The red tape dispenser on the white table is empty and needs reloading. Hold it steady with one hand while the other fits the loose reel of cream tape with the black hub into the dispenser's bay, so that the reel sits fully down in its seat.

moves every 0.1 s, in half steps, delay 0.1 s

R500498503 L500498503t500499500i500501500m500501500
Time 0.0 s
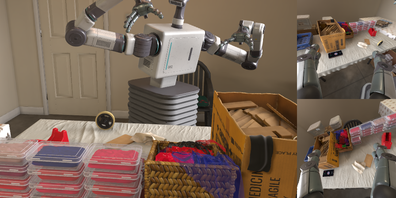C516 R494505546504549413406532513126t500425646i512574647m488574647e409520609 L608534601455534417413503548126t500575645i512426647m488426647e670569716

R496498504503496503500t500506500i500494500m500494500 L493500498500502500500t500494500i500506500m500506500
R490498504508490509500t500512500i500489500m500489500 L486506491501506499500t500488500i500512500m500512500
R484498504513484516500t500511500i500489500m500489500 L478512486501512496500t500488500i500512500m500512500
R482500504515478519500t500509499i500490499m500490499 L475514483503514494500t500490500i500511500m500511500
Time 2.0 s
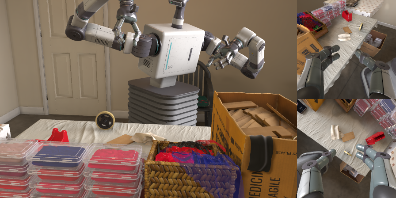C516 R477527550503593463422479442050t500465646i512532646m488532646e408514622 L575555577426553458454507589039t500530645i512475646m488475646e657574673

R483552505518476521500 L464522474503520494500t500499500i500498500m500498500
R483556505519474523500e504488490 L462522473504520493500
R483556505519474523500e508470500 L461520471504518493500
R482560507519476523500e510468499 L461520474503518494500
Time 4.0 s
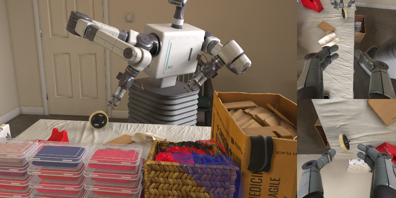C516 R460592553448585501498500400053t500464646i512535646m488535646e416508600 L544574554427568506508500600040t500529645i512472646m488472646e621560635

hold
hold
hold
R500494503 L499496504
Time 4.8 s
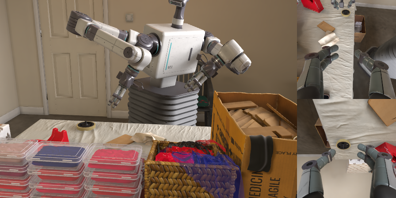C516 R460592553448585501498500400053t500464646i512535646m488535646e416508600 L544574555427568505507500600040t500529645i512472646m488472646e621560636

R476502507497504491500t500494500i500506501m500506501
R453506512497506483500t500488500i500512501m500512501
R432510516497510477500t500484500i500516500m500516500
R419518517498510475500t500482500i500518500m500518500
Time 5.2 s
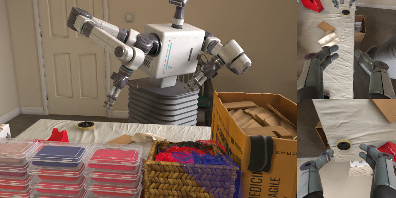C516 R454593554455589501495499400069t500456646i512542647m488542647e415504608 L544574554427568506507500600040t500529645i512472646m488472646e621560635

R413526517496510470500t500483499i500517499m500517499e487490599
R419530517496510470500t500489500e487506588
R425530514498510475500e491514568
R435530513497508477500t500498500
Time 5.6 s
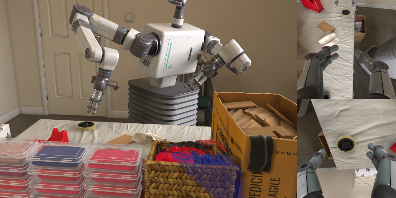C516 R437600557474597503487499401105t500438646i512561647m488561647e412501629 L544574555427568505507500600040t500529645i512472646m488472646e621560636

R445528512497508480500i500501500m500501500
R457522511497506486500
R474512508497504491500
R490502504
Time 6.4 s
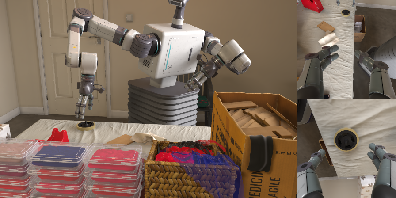C516 R426606559487599502482500402107t500438646i512562646m488562646e411504639 L544574554427568506507500600040t500529645i512472646m488472646e621560635

R501530504t500502500i500498500m500498500
R501542501501500501500t500504501i500496501m500496501
R501544501t500499500i500501500m500501500e491520467
R501540501i500501500m500501500
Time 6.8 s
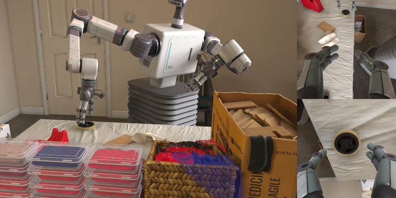C516 R427614559486599503482501402100t500441646i512558647m488558647e410507634 L544574554427568505507500600040t500529645i512472646m488472646e621560635

R501534504
R501526504
R500520503
R500510503
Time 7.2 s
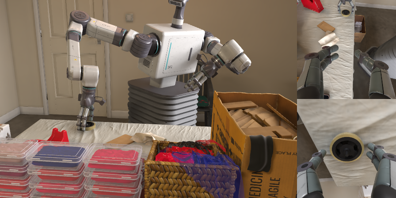C516 R427620559486599503482500402103t500439646i512559647m488559647e409508632 L544574555427568505507500600040t500529645i512472646m488472646e621560636

hold
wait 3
Rt500503500i500498500m500498500
Rt500505500i500496500m500496500
Ri500496500m500496500
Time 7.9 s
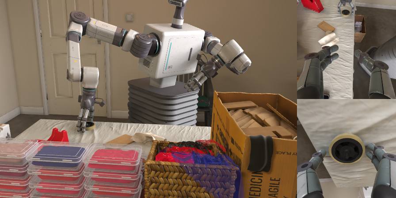C516 R427621559486599503482500402101t500440646i512559647m488559647e409509631 L544574555427568505507500600040t500529645i512472646m488472646e621560636

Ri500496500m500496500
Ri500495500m500495500
Rt500502500
Ri500495500m500495500
Rt500503500i500495500m500495500
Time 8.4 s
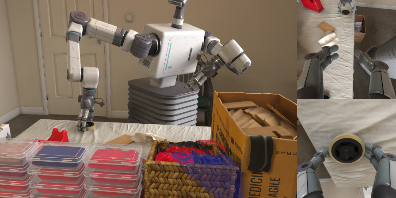C516 R427621559486599503482500402091t500444646i512553647m488553647e409509631 L544574555427568505507500600040t500529645i512472646m488472646e621560636

Rt500503500i500495500m500495500
Rt500504500i500495500m500495500
Ri500500499m500495500
Rt500500499i500499500m500499500
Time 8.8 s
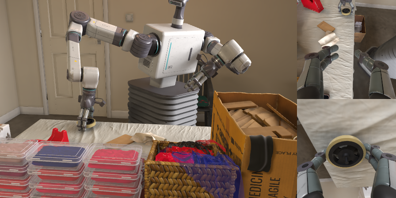C516 R427621559486599503482500402083t500447646i512548647m488548647e409509631 L544574555427568505507500600040t500529645i512472646m488472646e621560636

Rt500506500i500495500m500495500
Rt500513500i500489500m500490500
R501494501t500518500i500487500m500487500
R511480500497500497500m500487499 L503496500504494501500
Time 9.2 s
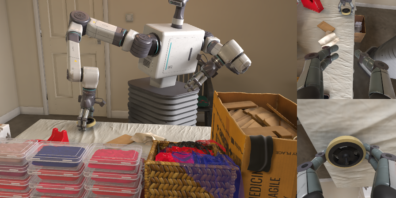C516 R427621559486599503482500402081t500448646i512546646m488547647e409509631 L544574555427568505507500600040t500529645i512472646m488472646e621560636

R523460497497502494500t500519499i500485499m500484499 L503494497510488502500
R535442496497504491500e500498520 L506492494514482500500
R545428495497504489500e501498524 L507490493517478500500
R555422494496504487500e501500521 L509490492520474500500
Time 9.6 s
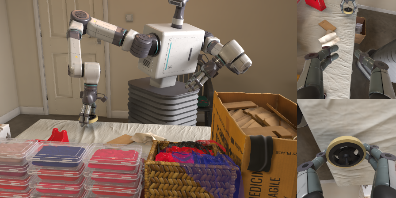C516 R431615558490599502481500402079t500450646i512546647m488547647e410508634 L545573553426567504500494600040t500529645i512472646m488472646e621560636

R567420491493504484500 L510492490521470502500
R581426486493506482500 L509490489523470503500
R589440486493508479500 L509490489524470502500
R595458486493508476500 L507488487523470500500
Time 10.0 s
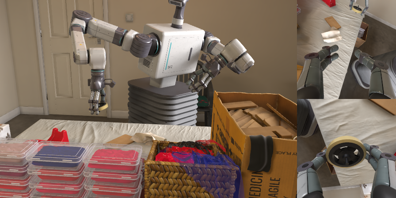C516 R447598556502600497477498403079t500450646i512546647m488547647e410508639 L547572550425566499478476595040t500529645i512472646m488472646e622559636

R599470484492508474500 L507488487523470500500
R603476486493508476500 L509490489521470502500
R608478485492508474500e491528459 L510490490524468502500
R605478485490508476500e491530456 L510490490524470502500
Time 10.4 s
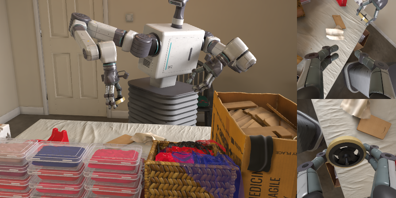C516 R466593552517598492471498404079t500450646i512546647m488547647e409510635 L548571547425566494461463584040t500529645i512472646m488472646e623558636

R605478485490508476500e492528452 L509490489523470500500
R605478485492508474500 L507488490521470502500
R605478485492508474500 L507490490521470502500
R603478486490508476500 L509490489521472502500
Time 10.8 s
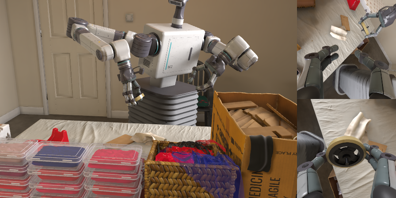C516 R491588548535592484464498407079t500450646i512546647m488547647e407517623 L550569544426567488443448564040t500529645i512472646m488472646e624556636

R603480486490508476500 L507490490520476500500
R603480486492508474500 L506490494517478500500
R596480487493508476500 L506492494514480500500
R589480489493506479500 L506492494511482500500
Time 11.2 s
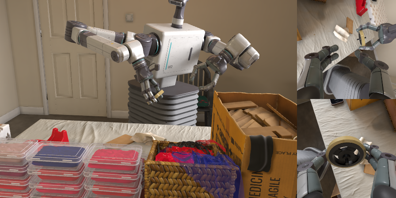C516 R510585545547585478459499409079t500450646i512546647m488547647e408519613 L551568542428568485434441547040t500529645i512472646m488472646e624554635

R584482488492506480500 L503492497510486502500
R569484491493506484500e516526442
R561486494495506486500 L500496503503498500500
R551488495496504487500
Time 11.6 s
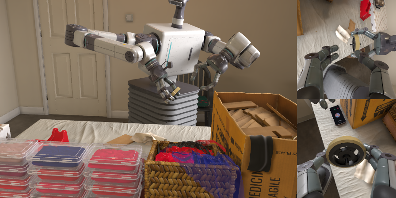C516 R528582542557577472455501411079t500450646i512546647m488547647e411523601 L552567540429569483431438536040t500529645i512472646m488472646e624553635

R540490495496502490500
R523492497497502494500
hold
hold
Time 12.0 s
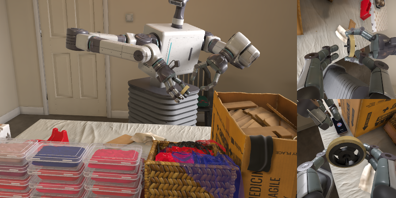C516 R537580540562572469453502412079t500450646i512546647m488547647e414526594 L552567540430569484430438536040t500529645i512472646m488472646e624553635

hold
hold
hold
L484498513493490496500t500495500i500504500m500504500
L467498521486482491500
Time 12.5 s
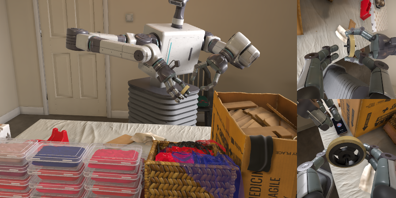C516 R536580540562572469453502412079t500450646i512546647m488547647e414526594 L552567540430569484430438536040t500529645i512472646m488472646e624553635

L459504521485484493500t500499500i500500501m500500501
L463510511489488494500t500496499i500503499m500503499
L469516502t500499500i500502500m500502500
L479516495t500495499i500504499m500504499
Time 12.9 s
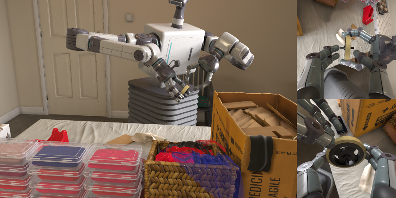C516 R536580540562572469453502412079t500450646i512546647m488547647e414526594 L545569543436570470424444533034t500525645i512475647m488475647e628555638

L490510498t500491498i500507499m500507499
Lt500501500i500499500m500499500
Lt500503501i500498501m500498501
R501496504 L500496503i500497501m500497501
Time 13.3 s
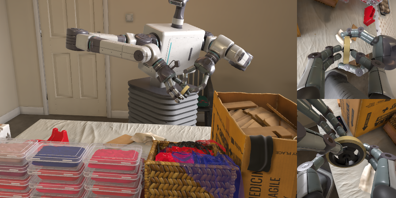C516 R536580540562572469453502412079t500450646i512546647m488547647e414526594 L542571542436571469423445533024t500520644i512479646m488479646e627556637

Lt500499501i500502501m500502501
Lt500496500i500505500m500505500
Li500505500m500505500
Lt500495500i500506500m500506500
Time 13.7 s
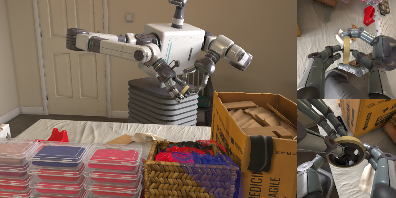C516 R536580540562572469453502412079t500450646i512546647m488547647e414526594 L542571542436571469423445533025t500521645i512479647m488479647e627556637

Lt500496500i500505500m500505500
Lt500496500i500505500m500505500
Lt500496500i500506500m500506500
Lt500497499i500503499m500503499
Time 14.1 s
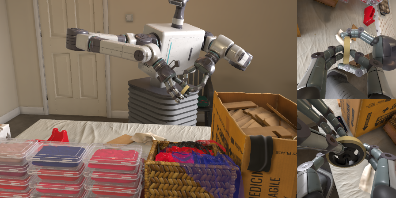C516 R537580540562572469453502412079t500450646i512546647m488547647e414526594 L542571542436571469423445533015t500517645i512485647m488485647e627556637

Lt500490496i500507497m500508497
Lt500483492i500512494m500513494
Lt500481491i500514494m500514494
R500496503 Li500515494m500515494
hold
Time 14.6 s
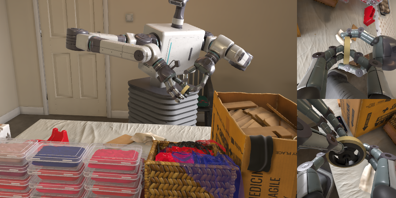C516 R536580540562572469453502412079t500450646i512545647m488547647e414526594 L542571542436571469423445533012t500515645i512487646m488487647e627556637

hold
Li500514494
hold
L501496504
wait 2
Rt500509500i500493500m500492500
Rt500501500i500500501m500500501
Rt500499500i500501500m500501500
Rt500499500i500502500m500502500
Rt500498500i500502500m500502500
Rt500498500i500503500m500503500
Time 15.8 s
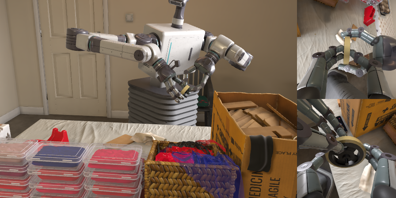C516 R536580540562572469453502412084t500447645i512548647m488549647e414526594 L542571542436571469423445533012t500515645i512487646m488487647e627556637

Rt500492500i500509500m500508500
Ri500510500m500508500
Rt500496500
hold
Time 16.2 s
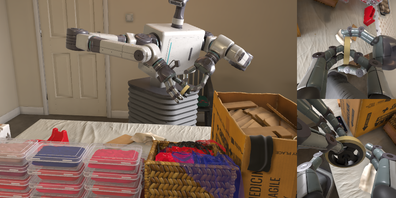C516 R536580540562572469453502412098t500440646i512556647m488556647e414526594 L542571542436571469423445533012t500515645i512487646m488487647e627556637

hold
hold
R490492507
R473484515
R450476523
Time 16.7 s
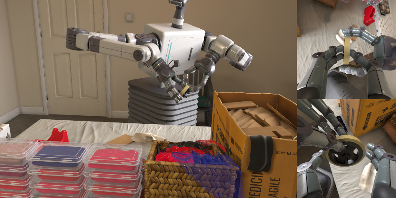C516 R534579541562572469453502412099t500441646i512558647m488557647e412525598 L542571542436571469423445533012t500515645i512487646m488487647e627556637

R430470526500504500500
R416474514500514500500
R414482495500526500500e482484590
R408490477501534501500e490486579 L501496501
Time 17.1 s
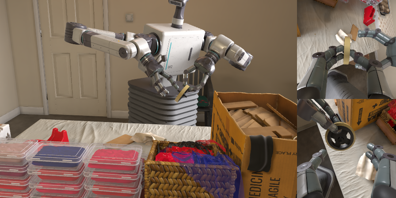C516 R520575544559572465447502415100t500441646i512558647m488557647e408520613 L542571542436571469423445533012t500515645i512487646m488487647e627556637

R410496470504536501500
R413498468504538501500 L499498504497502500500
R411498466501538501500 L497498506493508498500
R411500469501538501500 L494498511492514497500
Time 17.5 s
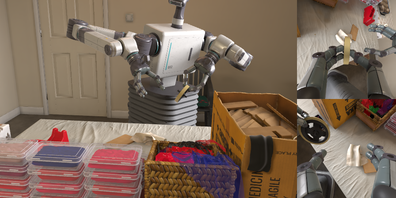C516 R499575535546573450425503434100t500441646i512558647m488557647e407515632 L542571542436570469424446536012t500515645i512487646m488487647e627556637

R411504472501538501500 L491498514489520497500
R411506469501540501500e510474519 L490500515486526497500
R411508466503540503500e508474509 L488502517485532496500
R413510468503538503500e508472500 L487502515483534497500
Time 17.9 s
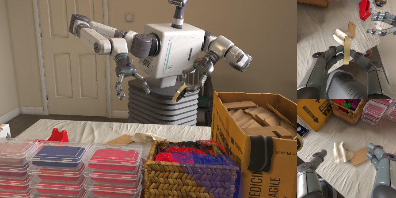C516 R483576529533574442411504455100t500441646i512558647m488557647e408511637 L540572544433569473429451550012t500515645i512487646m488487647e626557637

R411512469501538501500e510470493 L486502517482534495500
R411514469501538501500e509472486 L486502520482532495500
R413516470501538501500e509476477 L486502520482532495500
R414518469503538503500e507482470 L487502515483534497500
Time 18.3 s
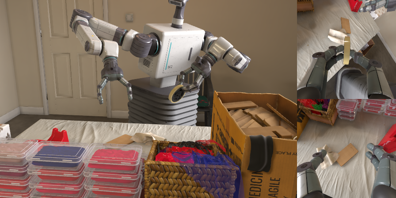C516 R463580522515576437402503480100t500441646i512558647m488557647e410506637 L537573547430569481442461572012t500515645i512487646m488487647e624559636

R414520466503538503500 L487500515483534497500
R414524466501538501500 L486502517482534495500
R411526466501540501500 L486502520482534495500
R414526469501538501500e498506455 L486500520483534494500
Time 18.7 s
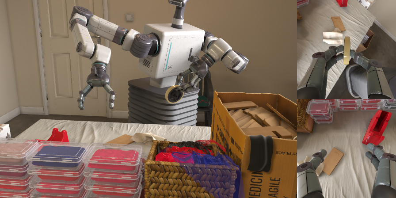C516 R445585514497577436400503508100t500441646i512558647m488557647e412502632 L534574550428569490461473588012t500515645i512487646m488487647e621559635

R417526469503536503500e496514453 L486500520482534495500
R425526472503534503500 L486500517482534495500
R431526475501530501500 L486504517483532497500
R442520478500526503500 L487500515485530496500
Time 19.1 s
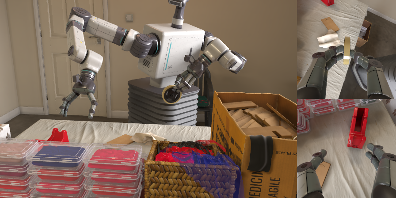C516 R428592508481578441405501532100t500441646i512558647m488557647e411504624 L531575554429571498483486598012t500515645i512487646m488487647e618559634

R448518481500524503500 L488500517485528496500
R463512488501516501500 L490498515487524496500
R482504495500508500500 L491500511489520497500
L491498511490518498500
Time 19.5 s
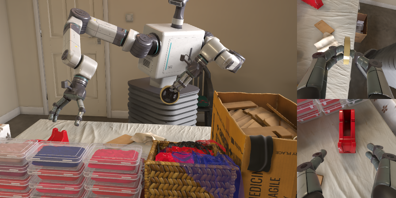C516 R418596504472578445411500545100t500441646i512558647m488557647e412506617 L528576556432573504502495600012t500515645i512487646m488487647e615557633

L494498511493516498500
L497498508496510499500
hold
hold
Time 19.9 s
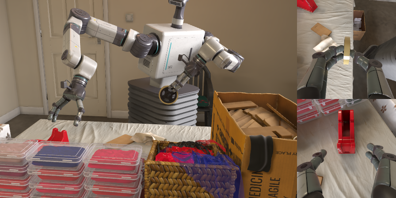C516 R418596504472578444411500546100t500441646i512558647m488557647e412506617 L527576558433574508511500599012t500515645i512487646m488487647e613557632

hold
hold
hold
R501494504
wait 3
R497516494t500507500i500496500m500496500
R492536486
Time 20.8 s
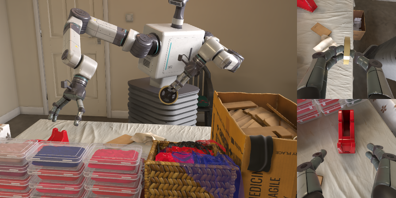C516 R418596504472578444411500546100t500441646i512558647m488557647e412506617 L527576558433574508511500599012t500515645i512487646m488487647e613557632

R489550477e498532455
R485550473t500502500i500496500m500496500e499536453
R486546477i500496500m500496500e502532456
R488540481t500501500i500496500e503528460
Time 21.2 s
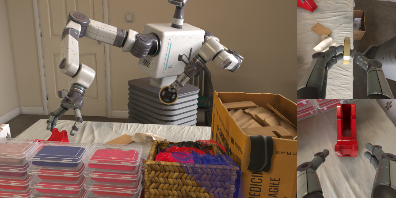C516 R416605499472578445411500546089t500447646i512554647m488553647e411510610 L527576557433574508511500599012t500515645i512487646m488487647e613556632

R489530486t500502500i500497500
R492524489t500503500i500497500m500497500
R496514496t500501500i500499500m500499500
Rt500503500i500497500m500497500
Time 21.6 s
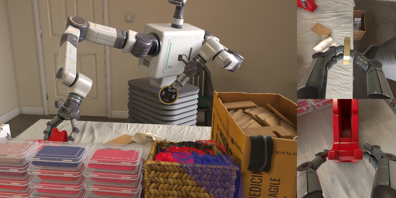C516 R414614495472578445411500546083t500449646i512550647m488549647e412515604 L527576558433574508511500599012t500515645i512487646m488487647e613556632

Rt500509500i500492500m500493500
Rt500499500i500500499m500501500
Rt500499500i500499500m500499500
Rt500501500i500495500m500496500
